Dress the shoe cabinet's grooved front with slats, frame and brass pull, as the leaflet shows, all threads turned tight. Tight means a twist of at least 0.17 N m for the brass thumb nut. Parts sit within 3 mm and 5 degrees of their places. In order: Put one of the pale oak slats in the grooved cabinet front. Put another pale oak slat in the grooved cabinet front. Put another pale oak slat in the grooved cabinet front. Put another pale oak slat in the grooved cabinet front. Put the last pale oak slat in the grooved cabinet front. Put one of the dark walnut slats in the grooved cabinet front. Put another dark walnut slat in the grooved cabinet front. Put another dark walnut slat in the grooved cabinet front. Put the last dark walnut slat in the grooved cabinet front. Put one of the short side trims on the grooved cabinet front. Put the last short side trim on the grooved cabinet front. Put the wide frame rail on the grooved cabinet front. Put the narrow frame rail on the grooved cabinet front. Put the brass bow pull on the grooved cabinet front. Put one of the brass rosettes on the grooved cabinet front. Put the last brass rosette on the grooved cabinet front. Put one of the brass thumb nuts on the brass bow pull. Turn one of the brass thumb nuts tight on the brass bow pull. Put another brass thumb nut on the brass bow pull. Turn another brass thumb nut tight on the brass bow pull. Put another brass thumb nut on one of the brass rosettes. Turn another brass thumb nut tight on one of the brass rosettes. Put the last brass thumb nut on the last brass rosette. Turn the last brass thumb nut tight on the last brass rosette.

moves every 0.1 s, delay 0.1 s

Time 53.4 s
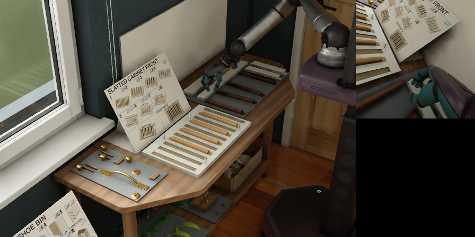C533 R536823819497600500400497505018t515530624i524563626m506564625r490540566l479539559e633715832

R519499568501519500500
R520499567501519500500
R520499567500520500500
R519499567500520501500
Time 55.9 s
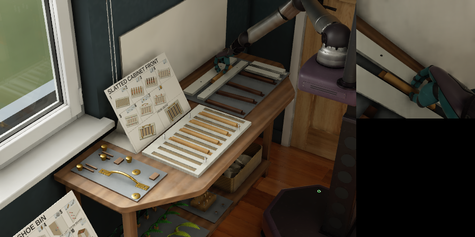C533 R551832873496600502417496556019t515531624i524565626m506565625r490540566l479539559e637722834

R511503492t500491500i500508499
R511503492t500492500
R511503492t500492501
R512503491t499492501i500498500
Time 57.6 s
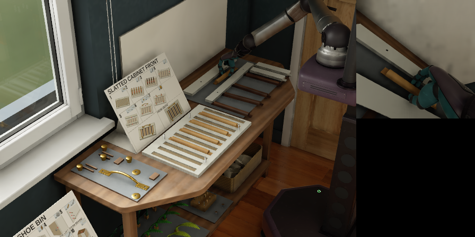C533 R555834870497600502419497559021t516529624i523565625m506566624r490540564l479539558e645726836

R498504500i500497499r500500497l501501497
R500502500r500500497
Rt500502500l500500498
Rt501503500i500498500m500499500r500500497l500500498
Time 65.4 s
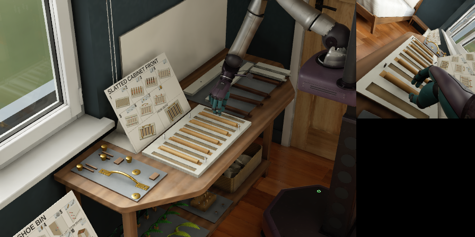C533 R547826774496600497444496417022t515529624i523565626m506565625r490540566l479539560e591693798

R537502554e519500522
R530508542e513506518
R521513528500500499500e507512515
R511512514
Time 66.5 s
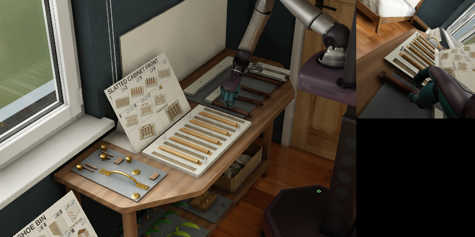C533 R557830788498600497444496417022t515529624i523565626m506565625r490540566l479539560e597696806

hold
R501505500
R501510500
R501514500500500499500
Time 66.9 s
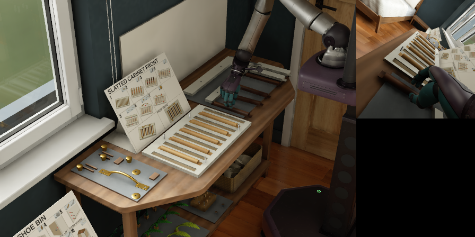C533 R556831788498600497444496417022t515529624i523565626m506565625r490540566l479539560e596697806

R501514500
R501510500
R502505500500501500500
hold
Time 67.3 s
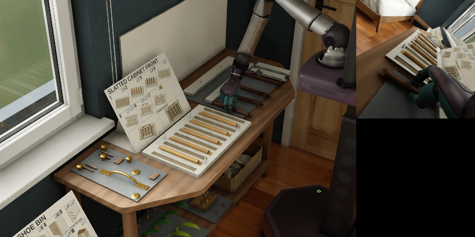C533 R556835788499600497444497417022t515529624i523565626m506565625r490540566l479539560e595701807

Rt500504500i500494500m500496500
hold
Rt500504500i500494499m500496500
Rt500502499i500498499m500500499
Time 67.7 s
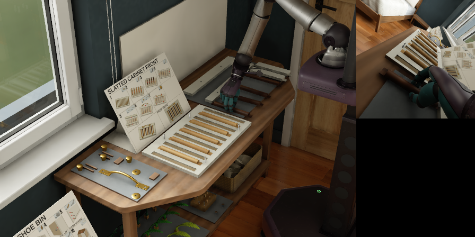C533 R557835788498600497443497418017t515530625i524562626m506562625r490540566l479539560e595701807

Rt501507498i500497499m500498499r500500498l500500499
Rt501509498i499496499m500497499r500500497l500500497
R500498500t501509498m500497499l501500497
R500489500i499495499m500496499r500500497
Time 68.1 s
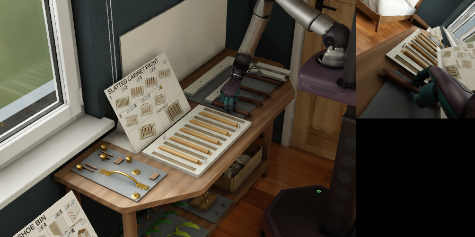C533 R557835788498600497443497418016t515531624i524562626m506562625r490540564l479539558e595701807

R499478498r500500497l501501497
R493468488i499494498
R485466475r500500497e498472480
R475475460i499495498r500501497l500500498e491480477
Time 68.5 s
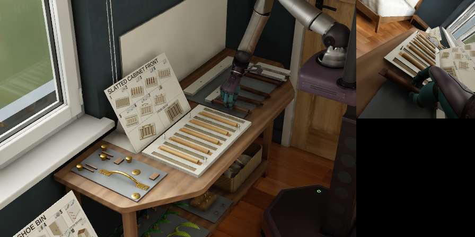C533 R555828786498600497443496418016t515531624i524561626m506562625r490540561l479540555e596693803

R469486450500499500500e484492475
R466495444r500501497l500500498e479500474
R464498443
R464499442
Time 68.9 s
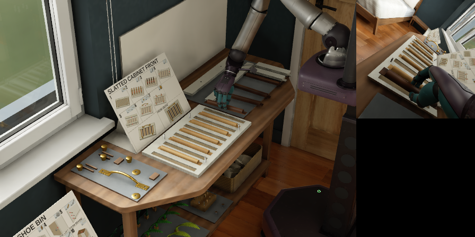C533 R545824770499600497444497417016t515531624i523561625m506562625r490541558l479540552e590691794

R464499443r500501499l500501499
R464499443e478507467
R464499443e478509465
R464498443r499501499l500501499e479510463
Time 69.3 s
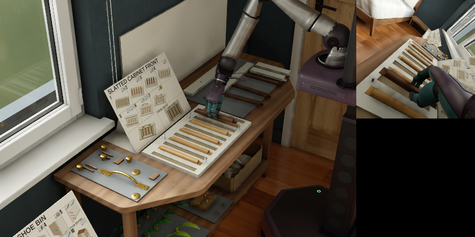C533 R532824751499600497444497417016t515531624i523561625m506562625r490542556l478541551e582694783

R464498443
R464498443
R464499443
R464499443
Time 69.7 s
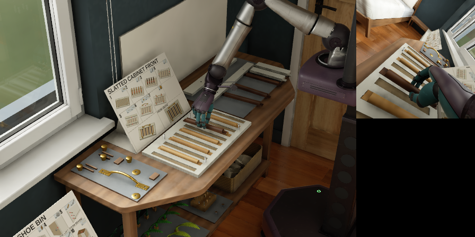C533 R520823732499600497444497417016t515531624i523561625m506562625r490542556l478542550e575697767

R464500444500499501500e486517450
R466504446e488522452
R469509451e489528456
R478517464
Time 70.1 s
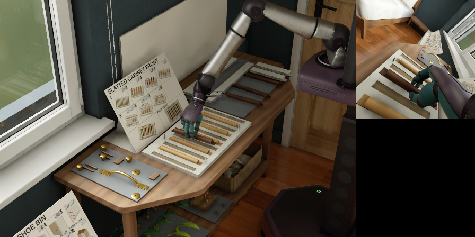C533 R507824713499600497445497417016t515531624i523561625m506562625r490542556l478542550e571703751

R488520478
R496516492
hold
R500502500
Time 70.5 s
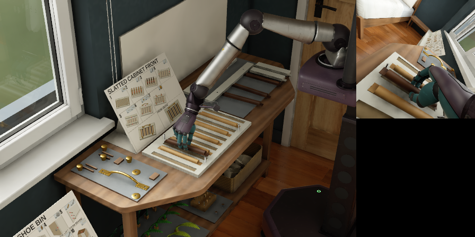C533 R503831705498600497445497417016t515531624i523561625m506562625r490542556l478542550e569710746

R501500500
hold
hold
R500501502501501502500
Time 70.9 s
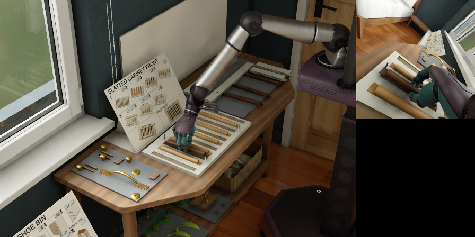C533 R503831705498600497444496417016t515531624i523561625m506562625r490542556l478542550e569711746

R498504503502502503500
R498507503502502503500
R499508502502502503500
R500506501501501502500
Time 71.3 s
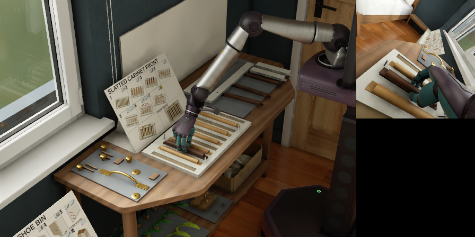C533 R502833706495600499443497418016t515531624i523561625m506562625r490542556l478542550e568712747

hold
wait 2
R501500501
R501499502
R501500502
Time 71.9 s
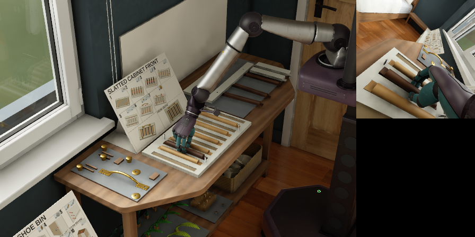C533 R501833706495600500443497418016t516531624i523561625m506562625r490542556l478542550e568712747

R502502502
R502502501
hold
hold
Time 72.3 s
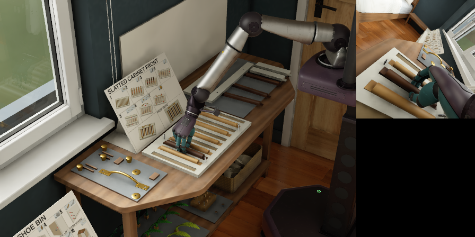C533 R501833706494600500443496418016t516531624i524562625m506562625r490542556l478542550e568712747

R501499500500499500500
R501497500
R501496500
Rt499508498i500496499m500496498r500501500
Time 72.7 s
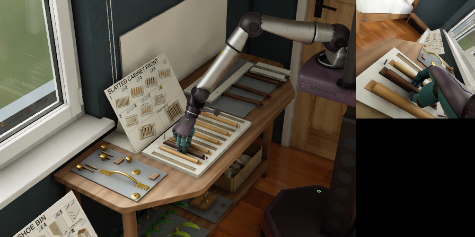C533 R501833706495600500443497418016t515531624i523562625m506562625r490542556l478542550e568712747

R501497500
hold
hold
R501500500
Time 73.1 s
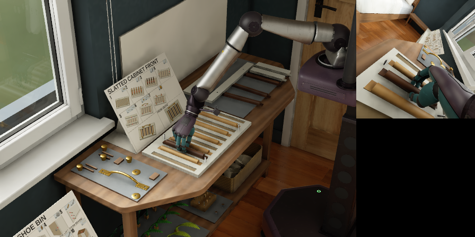C533 R501833706494600500443497418016t515531624i524561625m506562625r490543556l478542550e569712747

R502501500500501500500
R502502500t501509497
R502502500
R501502501
hold
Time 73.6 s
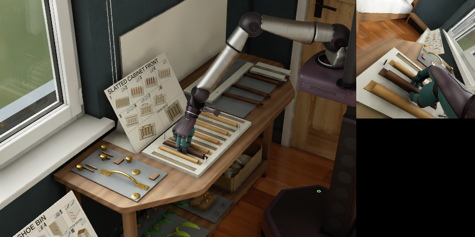C533 R501833706495600500443497418016t515531624i524561625m506562625r490543556l478542550e568712747

hold
R502498500
R502495500
R502493500500501500500
R501492500500502500500
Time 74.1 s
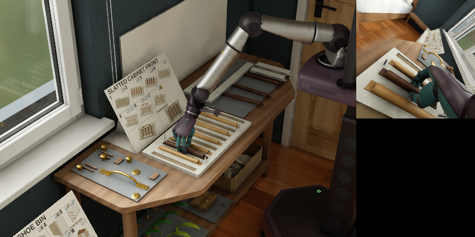C533 R501833706495600500443497418016t515531624i524561626m506562625r490543556l478542550e569711747

R501494500
Rt502509498
hold
hold
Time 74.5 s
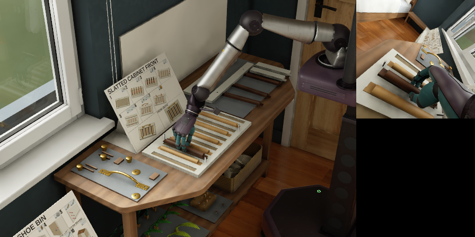C533 R501831706495600500441497419016t515531624i524562626m506562625r490543556l478542550e569710746

hold
hold
R502498500
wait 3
R501500501500499501500
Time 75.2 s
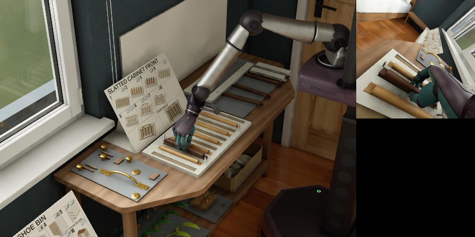C533 R502831706495600500441497419016t516531624i524562626m506562625r490543556l478542550e569710747

R501501501501498502500
R501504501
R501505501
hold
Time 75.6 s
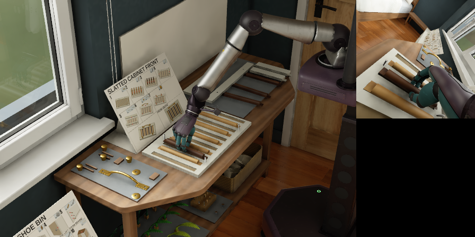C533 R501832706493600501443497418016t516531624i524562626m506562625r490543556l478542550e569711747

R501502501500500501500
hold
hold
hold
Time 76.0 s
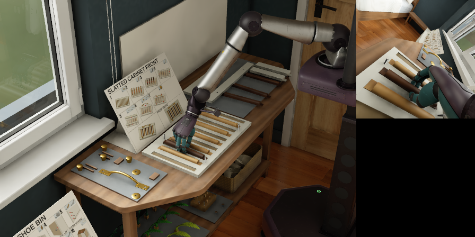C533 R501833707493600501443496418016t516531624i524562626m506562625r490543556l478542550e568712748

hold
Rt500504499i499498499m500498499
Rt501500500i500499500m500499500
R501498500t500498500i500502500m500502500
Rt500498500m500502500
Ri500502500
R502499500i500503500m500501500r500499502l500499501
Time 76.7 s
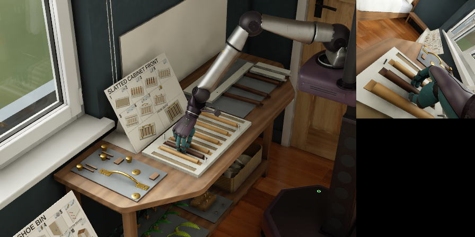C533 R501833706493600501443496418021t516529624i524564626m506564625r490543556l478542550e569712748

Ri500502500m500501500r501497504l501498505
Rr500499505l500499504
R502493502r500499503l501498504e500497502
R504483504r499501504l500499504e503486503
R510477513500499500500l501499504e505478512
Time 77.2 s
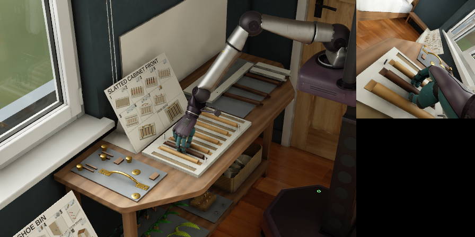C533 R501832707493600501443496418022t516529624i524566626m506565625r490541561l478539555e569710749

R520478527r500501503l500500504e507475526
R529484541500499499500r500500502l501500502e510476541
R535491551499499499500
R538496554r500499501
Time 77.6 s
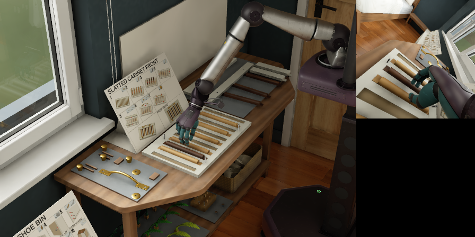C533 R509825718493600501444496418022t516528624i524566626m506565625r490542565l479539559e572702761

R539499556499498499500
R538500555r500499501
R539500555e519490544
R539500555499499499500e520492542
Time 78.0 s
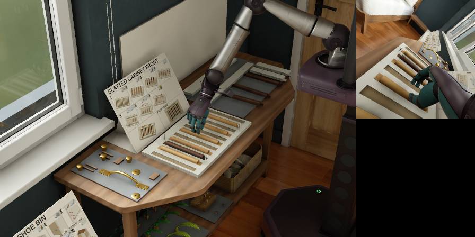C533 R521825737493600500445496417022t516528624i524566626m506565625r490541566l479539560e578698778

R539500556e521492539
R539500556499498498500e521492534
R538500556
R538499556
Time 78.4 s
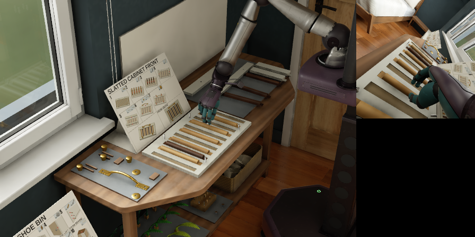C533 R533826753494600499446496416022t516528624i524566626m506565625r490541566l479539560e585695791

R539500556500499499500
R539500555500498499500e521496525
R539500555
R538500556499498499500
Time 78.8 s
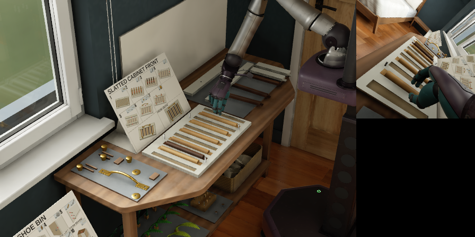C533 R545826771495600498447496415022t516528624i524566626m506565625r490541566l479539560e593693800

R538499556
R538500556499499499500e520500520
R538500556500499498500e520502520
R538500555
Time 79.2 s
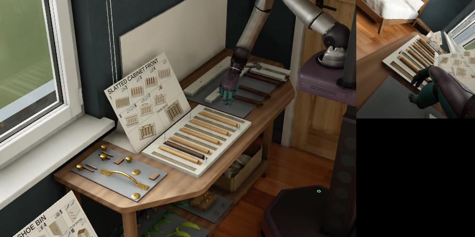C533 R559826793496600497449496414022t516528624i524566626m506565625r490541566l479539560e600693807

R537500553500499499500
R532505545499499499500
R523512532
R513514518
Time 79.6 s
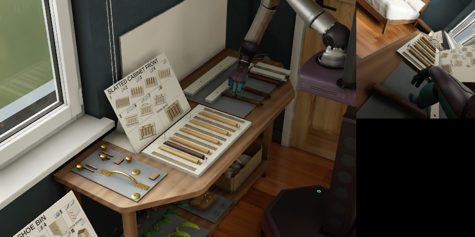C533 R569826807497600497449496414022t516528624i524566626m506565625r490541566l479539560e605695813

R506510507
hold
hold
R501500500
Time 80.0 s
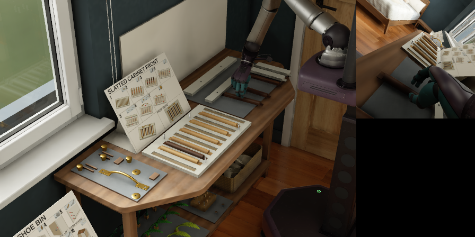C533 R571830810498600496450496414022t516528624i524566626m506565625r490541566l479539560e605698814

hold
R500500500
R498504502501499500500
R496509504
R496513504
R498514503
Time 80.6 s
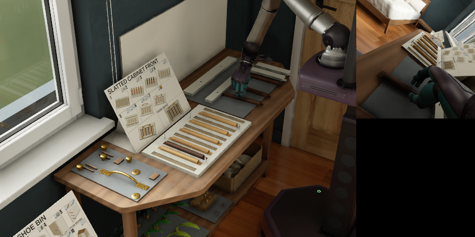C533 R570832811498600497450497413022t516528624i524566626m506565625r490541566l479539560e604700814

R500511500
hold
hold
Rt499504500i500494500m500495500
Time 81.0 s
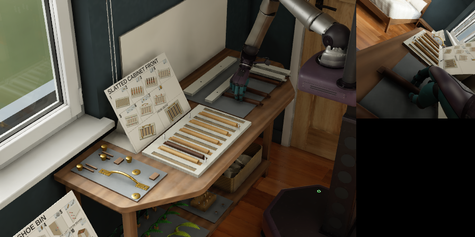C533 R570835812498600497450497413022t516528624i524566626m506565625r490541566l479539560e603703815

hold
Ri500494499m500495500
Rt500502499i499498499m500500499
Rt501507498i499497499m500498499r500500499l500500499
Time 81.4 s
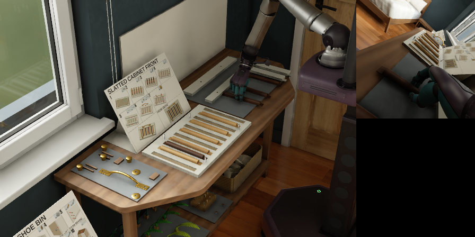C533 R570835812498600497450497413017t515529625i524561626m507562626r490541566l479539560e603703815

Rt501510498i499496499r500500497l500500497
R501498500t501509498m500497499l501500497
R501489500i499495498m499496498r500500497e503491499
R499479498r500500497l501501497e504482496
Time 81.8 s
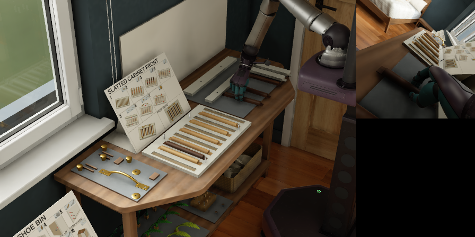C533 R570835812498600497450497413016t515531624i524562626m507562625r490540563l479539557e603702815

R493469488e502472489
R486466476i499495499r500500497e497469482
R477474461500501500500m500497499r500501497l500500498e491475479
R471486452e485485478
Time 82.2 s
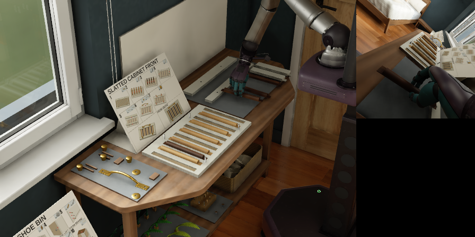C533 R567826807498600497450497413016t515531624i524562625m506562625r490541560l479540554e603693810

R467495446r500501497l500500498e481493479
R467499444500501500500e479498479
R466499444e479499478
R466499443500502500500r500501499l500501499e479501478
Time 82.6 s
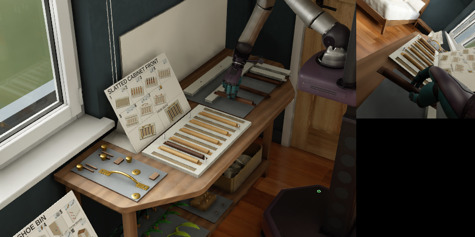C533 R556824790498600497449497414016t515531624i524562626m506562625r490541557l479540552e597691803

R466499444e479502477
R466499444e479503476
R466499444500501500500
R466499444500501501500
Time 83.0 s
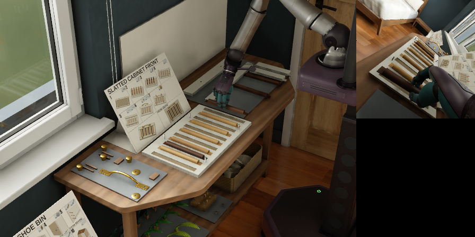C533 R544824771499600498448497415016t515531624i524562626m506562625r490542556l478541551e589692794

R466499443500502501500
R467499444
R467499444e479509468
R466499444500501500500e480510466
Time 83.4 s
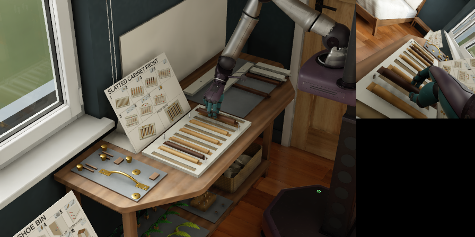C533 R533824752498600498446497416016t515531624i524562626m506562625r490542556l478541551e582694784

R466499444e481511464
R467500444499502501500e481511460
R469504448e482514460
R472510453e483519463
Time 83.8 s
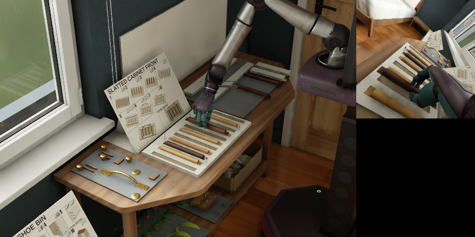C533 R521824733499600497445497416016t515531624i524562626m506562625r490542556l478541551e576697771

R480518466e486524475
R488521480e489526487
R496516492500501500500t500509498r500501499l500501500e494518497
R500508498
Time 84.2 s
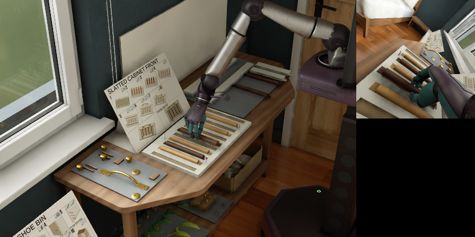C533 R514830722498600497445497417016t515531624i524562626m506562625r490542556l478541551e571705764

hold
hold
hold
R499501501501501501500
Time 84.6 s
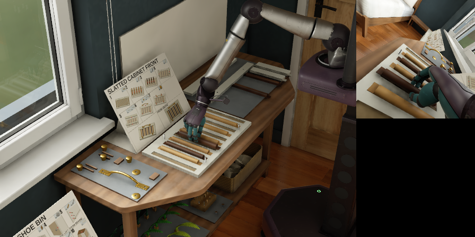C533 R514831722498600497444497417016t514531624i524561626m506562625r490543556l478542551e571706764

R498502503502502502500
R498505503
R499505502
R500504500
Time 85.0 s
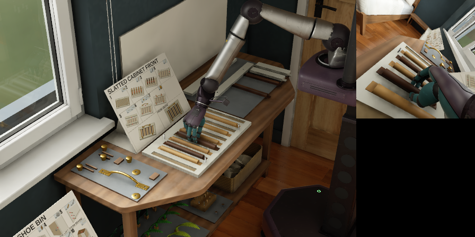C533 R513833723497600499443497418016t514531624i524561626m506562625r490543556l478542551e571707765

R500502500500500501500
hold
hold
hold
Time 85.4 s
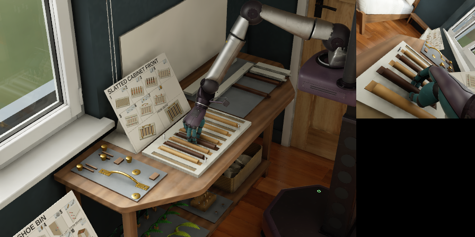C533 R513833723496600499443497418016t514531624i524561626m506562625r490543556l478542551e571708765

R501498500
R501496500
R498495502501500501500
R495495503502499502500
R495496503
R497497502501500502500
